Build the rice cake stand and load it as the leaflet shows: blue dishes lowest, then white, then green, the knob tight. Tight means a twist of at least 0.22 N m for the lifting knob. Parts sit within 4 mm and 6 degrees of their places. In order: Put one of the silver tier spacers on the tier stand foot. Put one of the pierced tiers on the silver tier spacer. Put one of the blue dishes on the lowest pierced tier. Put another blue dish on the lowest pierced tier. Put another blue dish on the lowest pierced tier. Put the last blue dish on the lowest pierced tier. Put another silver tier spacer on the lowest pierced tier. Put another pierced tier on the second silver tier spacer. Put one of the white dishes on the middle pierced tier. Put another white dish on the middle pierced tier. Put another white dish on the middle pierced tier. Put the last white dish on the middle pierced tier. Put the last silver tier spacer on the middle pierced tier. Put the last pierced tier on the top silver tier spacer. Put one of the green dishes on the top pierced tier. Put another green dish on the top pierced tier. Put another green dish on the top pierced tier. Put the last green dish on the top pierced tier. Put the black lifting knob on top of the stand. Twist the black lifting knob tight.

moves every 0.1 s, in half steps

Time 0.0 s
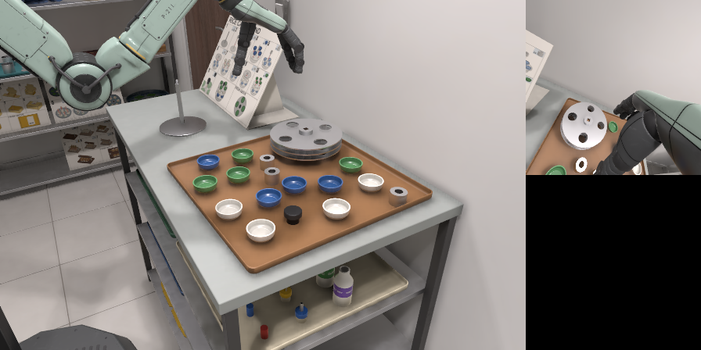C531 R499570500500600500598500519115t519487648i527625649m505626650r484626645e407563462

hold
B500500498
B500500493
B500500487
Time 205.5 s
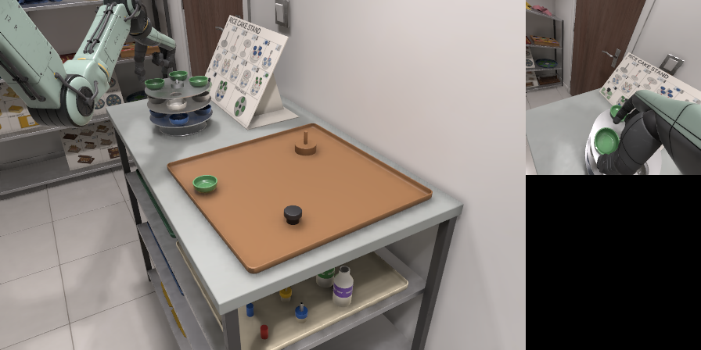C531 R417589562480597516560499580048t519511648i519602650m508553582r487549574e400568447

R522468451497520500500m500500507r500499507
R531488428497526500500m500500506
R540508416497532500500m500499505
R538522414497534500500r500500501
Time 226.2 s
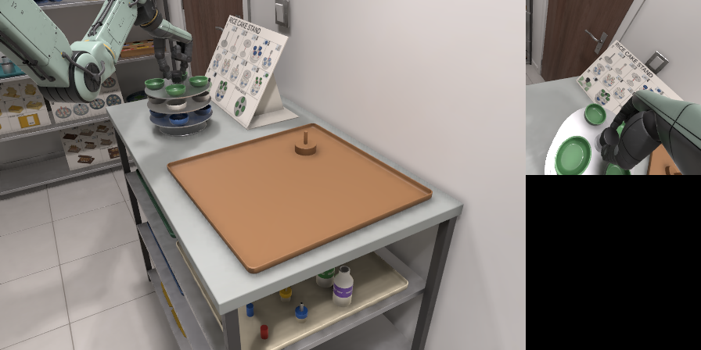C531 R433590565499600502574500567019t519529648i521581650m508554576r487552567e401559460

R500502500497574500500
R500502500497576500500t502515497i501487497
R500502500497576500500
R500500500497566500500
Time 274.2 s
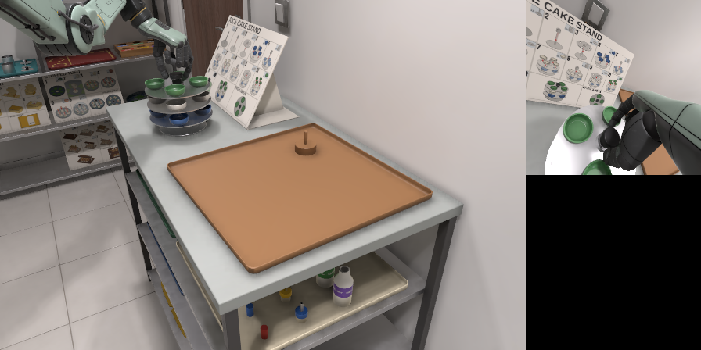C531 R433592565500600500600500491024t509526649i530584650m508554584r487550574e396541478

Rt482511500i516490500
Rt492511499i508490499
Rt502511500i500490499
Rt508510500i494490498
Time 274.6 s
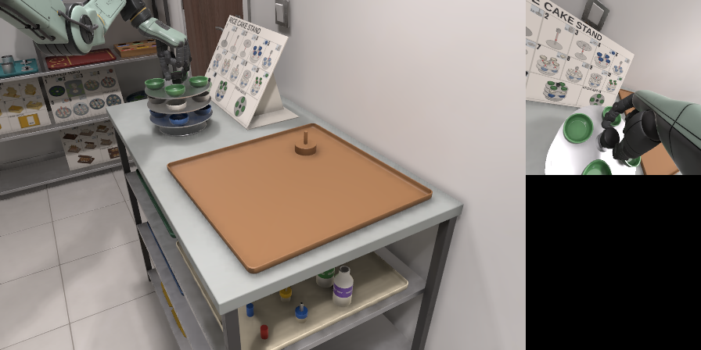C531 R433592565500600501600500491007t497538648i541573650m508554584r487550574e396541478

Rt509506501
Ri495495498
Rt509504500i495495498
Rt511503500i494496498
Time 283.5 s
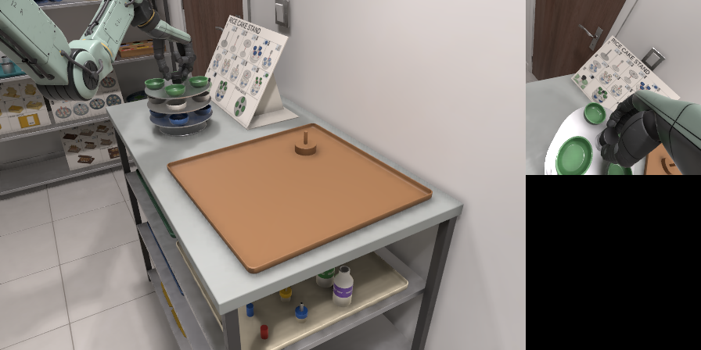C531 R432591565501600500575499567032t519529649i531581651m508581651r487548580e400559460

Rt501510497i500494498m500496498r500500498
R499500498500502500500t502520495i499491497m500492497r500500496
R499498498500502500500t503524493i499488497m500490496
R500498500500504500500r500500496
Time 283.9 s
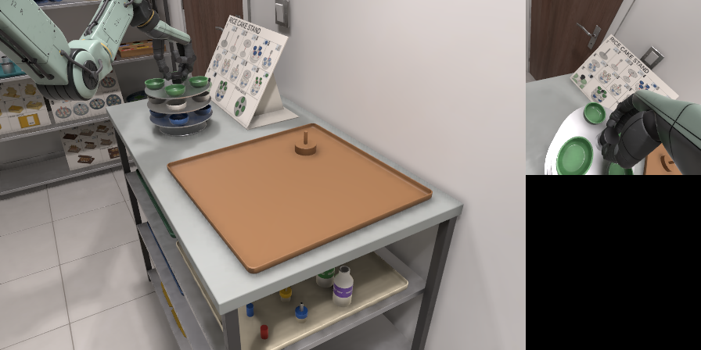C531 R432591565501600500576500565030t519531648i531580650m508581649r487548576e400559460

R500498500500506500500i498487497m499489496r500500497
R500500500500516500500t503522494r500500497
R500500500500530500500r500500497
R500500500500538500500r500501497
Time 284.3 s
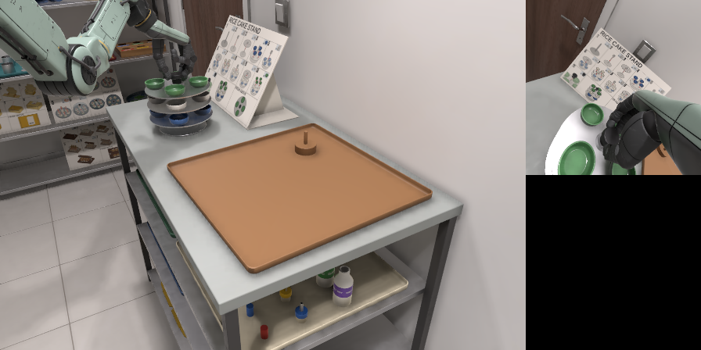C531 R432591565500600500585499552029t516532648i531579650m508580649r487549573e399557462

R500502500500540500500
R502502499498540501500t508522494i498489497r500501497
R500502497498540501500
R500502497500540500500t510523494r500501497
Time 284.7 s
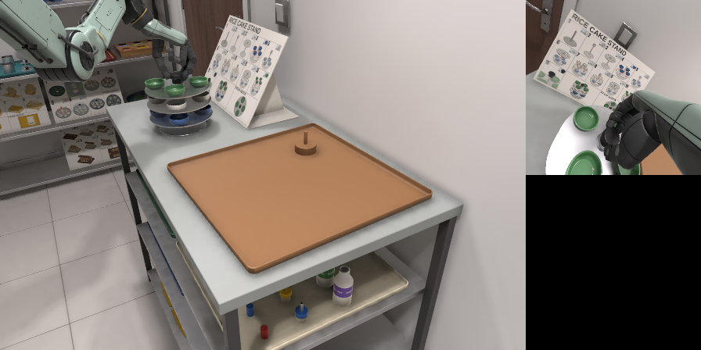C531 R432591565500600501597500525029t515532648i532579650m508581649r487550569e397552468

R500502497500540500500
R500502497497542500500
R502502499497542500500t512523494r500501499
R500502500498534501500
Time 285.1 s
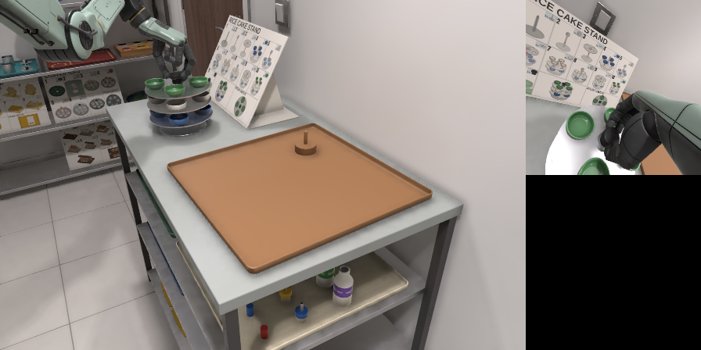C531 R432591565501600500600499496029t514532648i532579650m508581649r487551567e396544476

R499502498500526500500
R500502497500518500500t514523494i497489497
hold
hold
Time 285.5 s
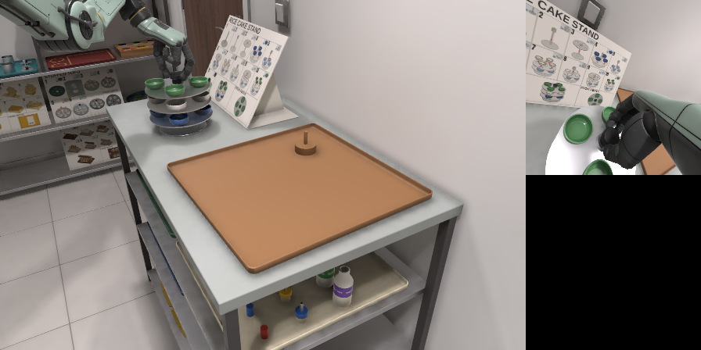C531 R432591565501600500599499486029t516532648i532579650m508581649r486551567e396539479

R500500500500500500500t513523493
hold
hold
hold
R499500498500498500500t510517496i497491497m500491497
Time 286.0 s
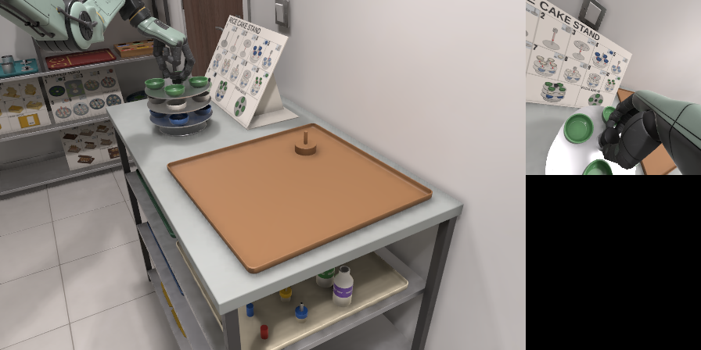C531 R432591565501600500599499488029t517532648i532579650m508581650r486551567e396539479

R499500498498494501500t503506499i499497499m500497499
R499500498498492501500t499500500i501500500m500501500
R500496497500494500500t499499500i500501500
R499482498t499499500
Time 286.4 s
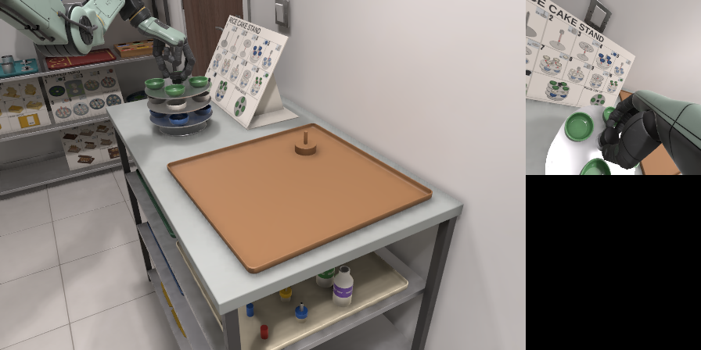C531 R432591565501600500600499493032t518530648i533581650m508582650r486551567e396542477

R502464499i499501500m500501500
R510454490501500502500t499497500i500502500m500503500
R522456477500498500500t501494500i500507500m500507500r500498504
R539468456500494500500t501491500i499510500m500509500r500497507
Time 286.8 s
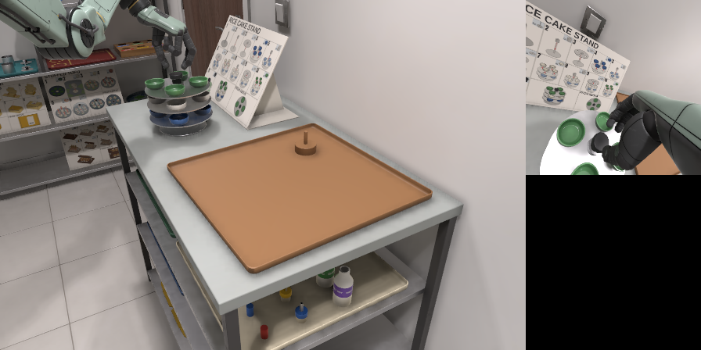C531 R434582563500600501600500494038t517527648i532584650m508585650r487551568e397543476

R554478440498490501500t502489500i499512500m500511500r500498509
R564488430498486501500r500499507
R567494424500484500500m501504500r500500505
R566500423500482500500r500500503
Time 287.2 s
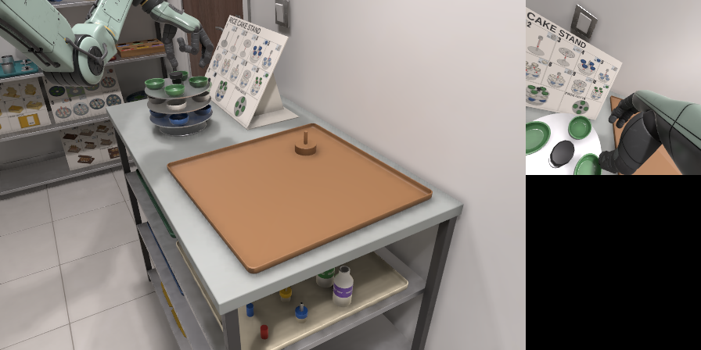C531 R447579548500600501600500504059t519517648i531595650m508596650r487548577e403555464

R567500424499482498500r500500502
R567500424499482498500
R567502424500482500500
R567502424498480501500
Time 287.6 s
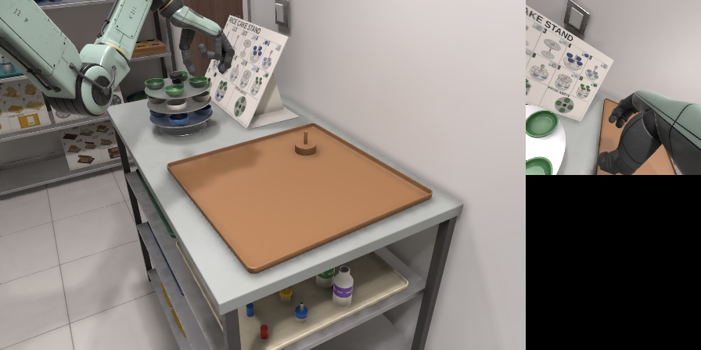C531 R462579531500600501598500519060t519516648i531595650m509596650r487548579e409565450

R567500424497480500500
R567500424499480498500
R566500423500480500500
R567500424500482500500
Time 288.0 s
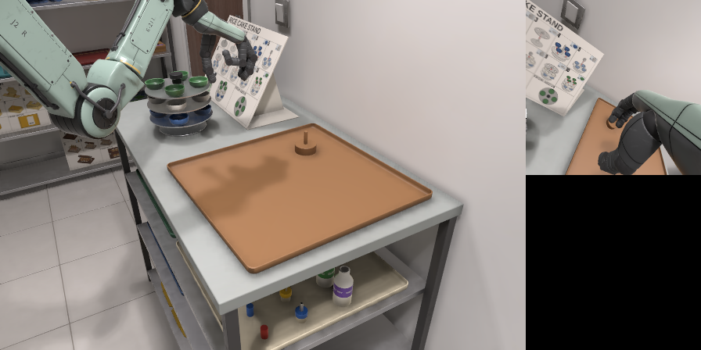C531 R477579514500600500594500534060t519516648i531595650m509596650r487548579e415570438

R566500426500482500500
R566500426500484500500
R564500427500486500500
R556500436500488500500
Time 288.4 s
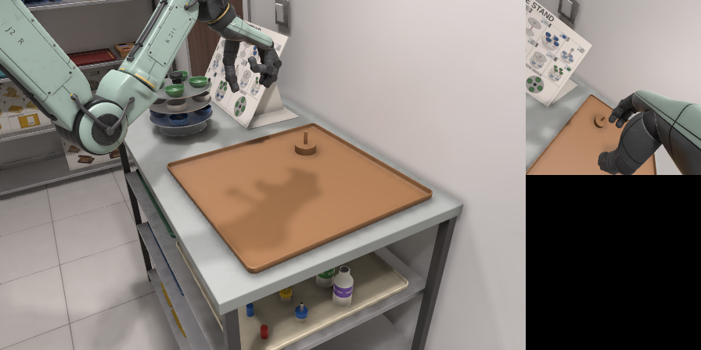C531 R491579498499600501589500546060t519516648i531595650m509596650r487548579e420572428

R547500446500490500500
R534500459499494498500
R523500474499496498500
R511500488
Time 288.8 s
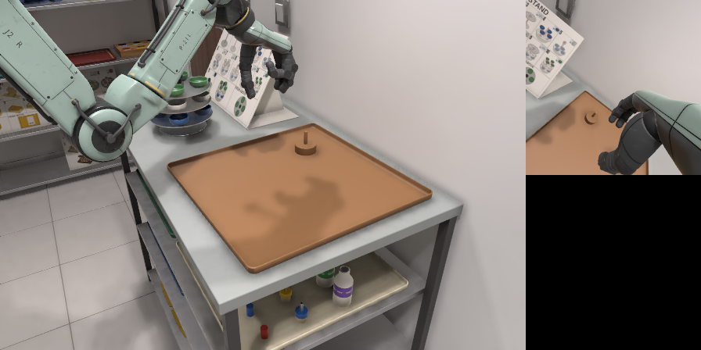C531 R499579489500600500586500552060t519516648i531595650m509596650r487548579e423573424

hold
R500500500
hold
hold
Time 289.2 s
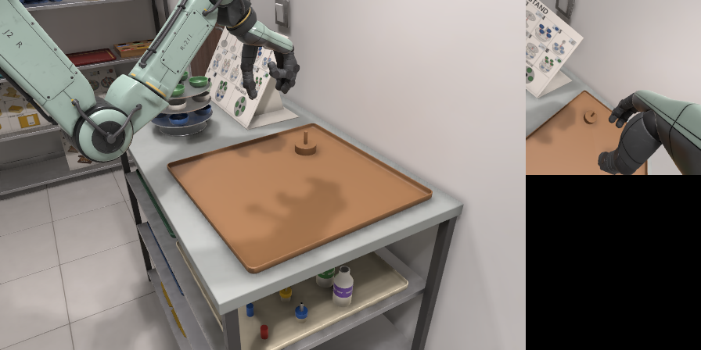C531 R500579488500600500586500552060t519516648i531595650m509596650r487548579e423572424

hold
hold
hold
hold
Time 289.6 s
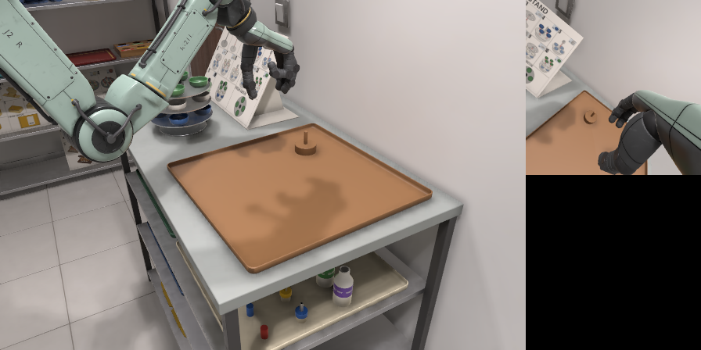C531 R500579488500600500586500552060t519516648i531595650m509596650r487548579e423573424

done
